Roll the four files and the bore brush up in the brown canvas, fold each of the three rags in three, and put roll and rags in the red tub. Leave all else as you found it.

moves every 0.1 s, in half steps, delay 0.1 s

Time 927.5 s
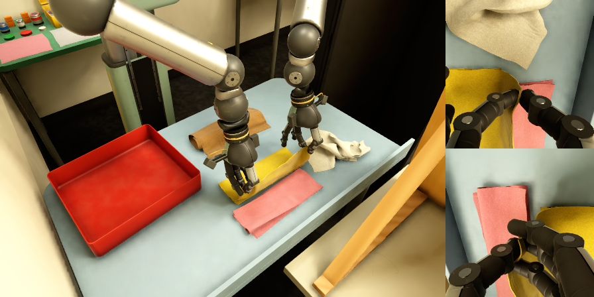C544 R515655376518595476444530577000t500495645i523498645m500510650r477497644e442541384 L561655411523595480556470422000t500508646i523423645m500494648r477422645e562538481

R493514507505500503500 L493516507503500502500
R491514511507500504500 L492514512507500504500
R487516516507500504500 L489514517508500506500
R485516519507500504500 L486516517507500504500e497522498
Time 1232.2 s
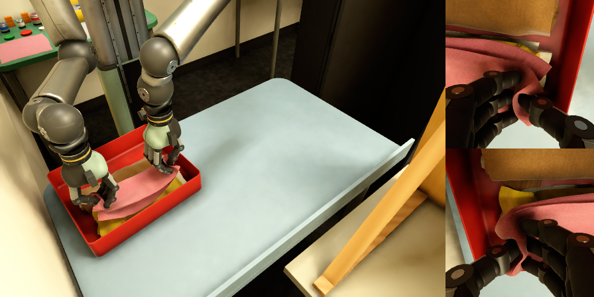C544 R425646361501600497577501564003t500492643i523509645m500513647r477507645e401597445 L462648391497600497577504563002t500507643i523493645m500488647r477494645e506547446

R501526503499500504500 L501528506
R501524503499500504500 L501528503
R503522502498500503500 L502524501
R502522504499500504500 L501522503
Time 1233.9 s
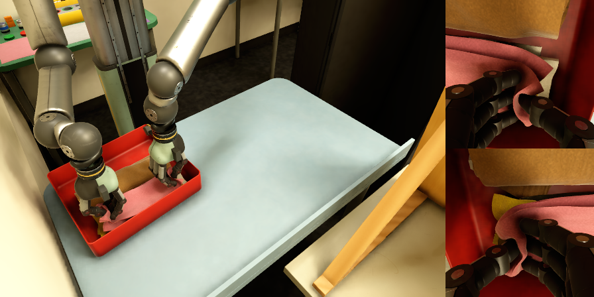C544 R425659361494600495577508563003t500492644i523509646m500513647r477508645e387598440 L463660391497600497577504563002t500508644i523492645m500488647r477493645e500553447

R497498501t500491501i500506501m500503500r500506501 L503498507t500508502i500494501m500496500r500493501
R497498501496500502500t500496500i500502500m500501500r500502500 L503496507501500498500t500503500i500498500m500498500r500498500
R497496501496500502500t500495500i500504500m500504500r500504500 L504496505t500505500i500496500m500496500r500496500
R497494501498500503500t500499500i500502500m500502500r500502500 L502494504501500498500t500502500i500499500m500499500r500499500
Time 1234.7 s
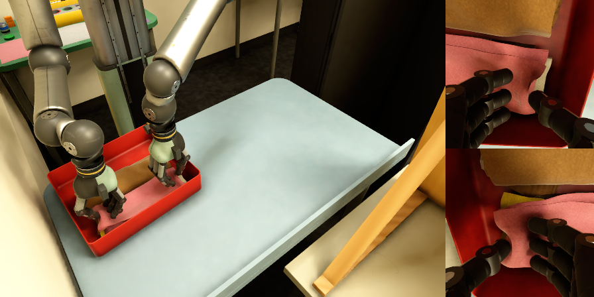C544 R424657360489599492577513563019t500481645i523517647m500518647r477517646e384597439 L464659391500600499577500563017t500518645i523484646m500483647r477483646e499552447

R499488502t500495500i500504500m500504500r500505500 L501486503t500505500i500495500m500495500r500495500
R501484503t500498500i500501500m500502500r500502500 L501484503t500502500i500498500m500498500r500498500
R502480501t500495500i500504500m500505500r500505500 L503482502t500505500i500495500m500495500r500496500
R502480501t500498500i500502500m500502500r500501500 L502482504t500502500i500498500m500498500r500498500
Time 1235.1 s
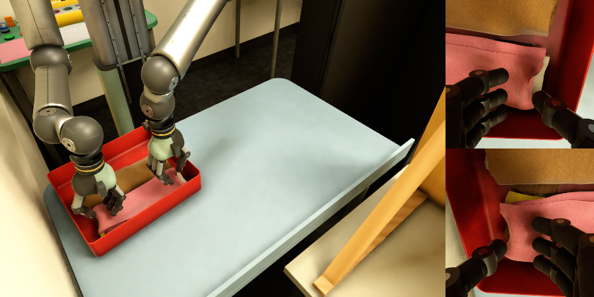C544 R424655360489599492577514563025t500477645i523521647m500521647r477521646e385598439 L464656391501600499577500563025t500522645i523480646m500480647r477480646e500551446

R501484503t500496500i500505500m500505500r500504500 L501484503t500505500i500495500m500496500r500495500
R501488503t500495500i500506500m500505500r500505500 L499488502t500506500i500494500m500494500r500494500
Ri500505500 Lm500495500
hold
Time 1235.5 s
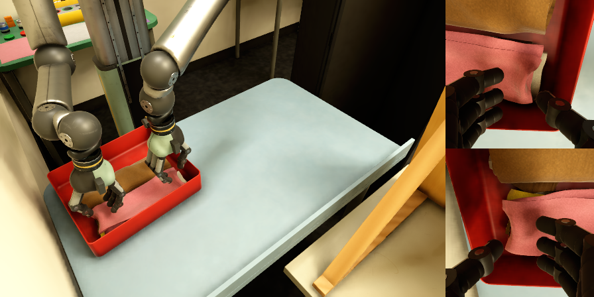C544 R424652360489599492576514563035t500473645i523526647m500526647r477526647e387598440 L464653391501600499577500563035t500527645i523474647m500474647r477474647e501549446

hold
hold
R501490503t500498500i500501500m500502500r500502500 L502490504t500502500i500499500m500498500r500498500
R501482503497500501500 L502482504e506486494
R502472504494500501500t500495500i500505500m500505500r500505500 L504472505t500505500i500495500m500495500r500495500
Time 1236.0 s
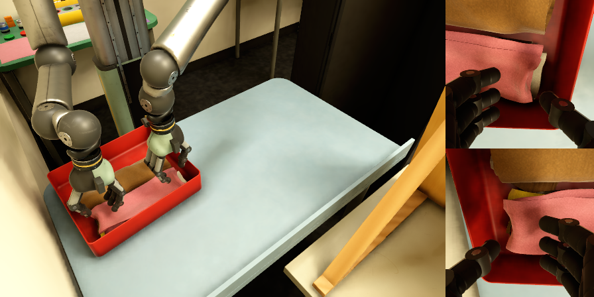C544 R424651360489599491577514563040t500470645i523528647m500528647r477528647e388598440 L464652391501600500577500563041t500530645i523472647m500472647r477472647e502549446

R501464506t500498500i500502500m500501500r500501500 L503464507500502500500t500502500i500498500m500499500r500499500
R503460507494498501500t500496500i500504500m500504500r500504500 L504460508t500504500i500496500m500496500r500496500
R504462505494498501500t500498500i500501500m500501500r500501500 L507458507500502500500t500502500i500499500m500499500r500499500
R501464506494500501500t500495500i500504500m500505500r500504500 L512460511t500505500i500495500m500495500r500495500
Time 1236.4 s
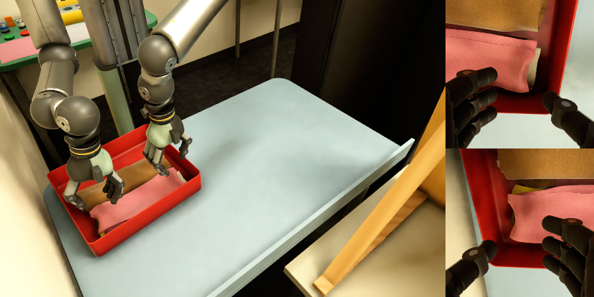C544 R424643360488598487576517563047t500467645i523532647m500532647r477532647e389598442 L465645392501600499578500563047t500533645i523468647m500468647r477468647e506545445

R501464506493500500500t500498500i500501500m500501500r500501500 L519460515500502500500t500502500i500498500m500499500r500499500e532470499
R501466506491500499500t500496500i500504500m500504500r500504500 L529460522500504500500t500504500i500496500m500496500r500496500e542454499
R501466506491500499500t500499500i500502500m500501500r500502500 L539458528t500502500i500499500m500498500r500498500e550452504
R501466506490500501500t500495500i500505500m500505500r500505500 L546458533502502501500t500505500i500495500m500495500r500495500e555450510
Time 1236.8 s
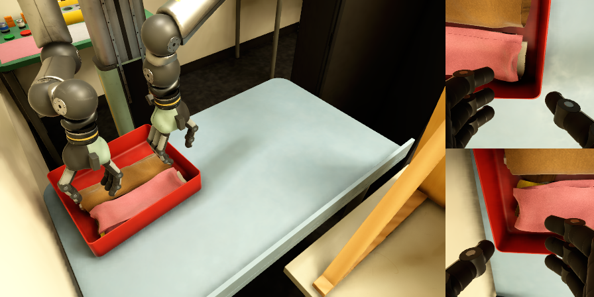C544 R424636361489598482576520562053t500464645i523534647m500535647r477534647e389598445 L470636395501600499579500561053t500536645i523465647m500465647r477465647e514538445

R503466507490500501500t500498500i500501500m500501500r500501500 L549460538502502501500t500502500i500498500m500499500r500499500e558454517
R501468506493500500500t500495500i500504500m500504500r500504500 L551464539t500504500i500496500m500496500r500496500e557462523
R501470506493500500500t500498500i500501500m500501500r500501500 L553466540500502500500t500502500i500499500m500498500r500499500e554454524
R501472506491500499500t500495500i500505500m500505500r500505500 L553472543t500505500i500495500m500495500r500495500e553458528
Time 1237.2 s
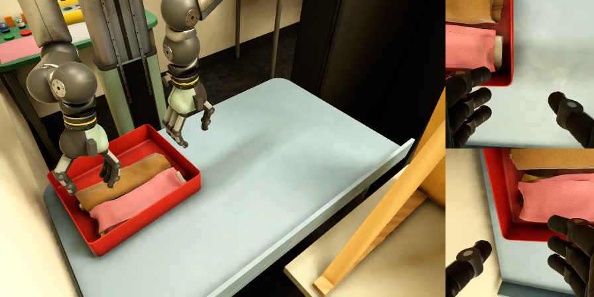C544 R425629361489596476576524560059t500461645i523537647m500537647r477538647e389598446 L480628403501600499580500560060t500540645i523462647m500462647r477462647e527528449

R498472506492500497500t500499500i500502500m500502500r500502500 L558474546t500502500i500499500m500499500r500498500
R501472506494500498500t500496500i500505500m500505500r500504500 L565476550t500504500i500496500m500496500r500496500
R501472506494502498500t500499500i500501500m500501500r500501500 L573476553t500501500i500499500m500499500r500499500
R499476504494502498500t500495500i500504500m500504500r500504500 L570480554t500505500i500495500m500495500r500495500
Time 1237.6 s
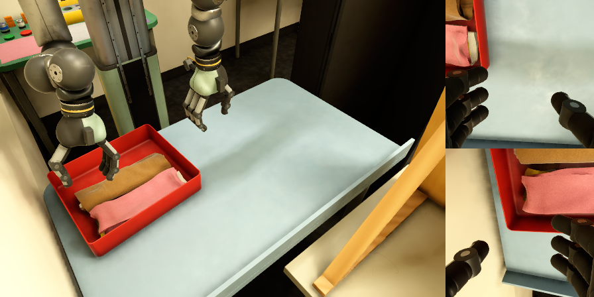C544 R425623362490595470576526559065t500458645i523541647m500541647r477541647e388598448 L494623413501600499580500560066t500543645i523459647m500459647r477459647e540521458

R499478504494502498500t500498500i500501500m500501500r500501500 L562482548t500502500i500498500m500499500r500499500
R501484503t500495500i500504500m500504500r500505500 L543486536t500505500i500496500m500496500r500496500
R499490502t500493500i500507500m500507500r500507500 L529490524t500507500i500494500m500493500r500493500
R497496501498500499500t500490500i500510500m500510500r500510500 L514496512t500510500i500490500m500490500r500490500
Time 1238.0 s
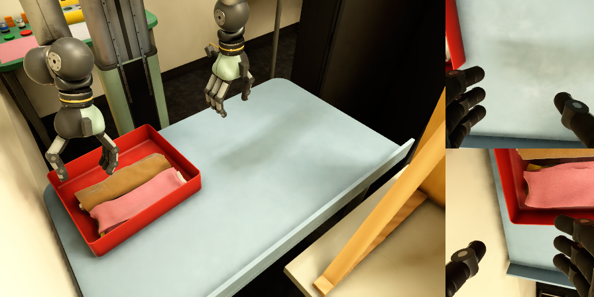C544 R425619362491594467577528557072t500454645i523544647m500544647r477544647e388598448 L506619422500600499580500559073t500546645i523456647m500456647r477456647e551518470

R497498501t500489500i500511500m500511500r500511500 Lt500511500i500489500m500489500r500489500e498490496
R499498502t500490500i500509500m500509500r500509500 Lt500510500i500491500m500491500r500491500
Rr500506500 Lt500506500
hold
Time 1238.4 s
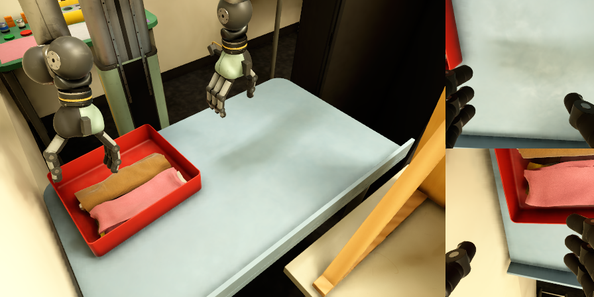C544 R425619362491594467578528557095t500443645i523556647m500556647r477556647e387598449 L507619422501600499580500559096t500557645i523444647m500444647r477444647e552517471

hold
hold
hold
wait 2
L498498503
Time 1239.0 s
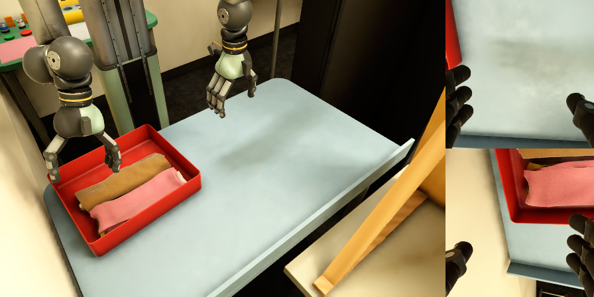C544 R425619362491594467577528557098t500441645i523557647m500557647r477558647e387598449 L507619422501600499580500560099t500559645i523443647m500442647r477442647e552517471

hold
hold
hold
hold
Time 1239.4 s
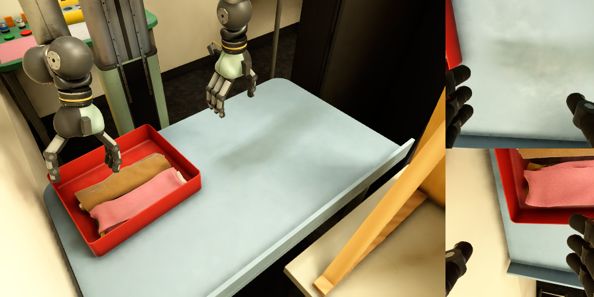C544 R425619362491594467577528557098t500441645i523557647m500557647r477558647e387598449 L507619422501600499580500559099t500559645i523443647m500442647r477442647e552517471

hold
hold
hold
hold
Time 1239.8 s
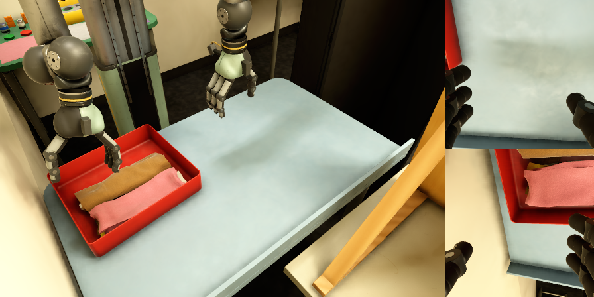C544 R425619362491594467577528557098t500441645i523557647m500557647r477558647e387598449 L507619422501600499580500560099t500559645i523443647m500442647r477442647e552517471

done
